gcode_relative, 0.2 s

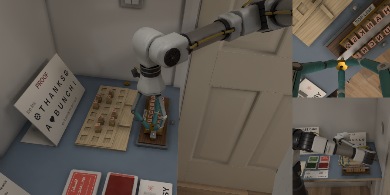R 382 -257 91, -12 3 -99, -77 -63 7, 17, tips 0 -15 198, 14 8 199, -11 7 199. Base. Camera 138 265 691, 36 -68 -64, -86 -50 5

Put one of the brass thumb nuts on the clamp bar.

G91 G1 X-5.5 Y-0.8 Z-7.7 A0.5 B0.3 C2.4 S1.7
M100 (thumb) 0.0 -2.7 0.7
M100 (index) 3.0 1.9 0.9
M100 (middle) -2.9 2.0 0.9
